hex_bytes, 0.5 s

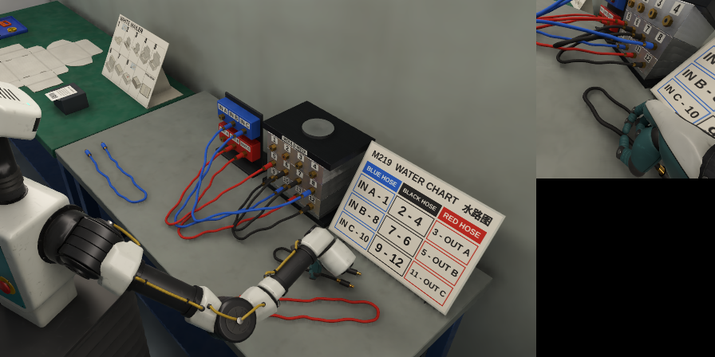R 137 1150 975, -23 97 4, 14 -1 99, 0, tips 19 36 107, 20 53 109, 6 45 62, -10 43 55, -22 42 50. Base. Camera 2010, 1 64 77, 100 -1 0

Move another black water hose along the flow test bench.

8F475A86190E84E40EFF7800800800800800800800800800800800800800800800800800800
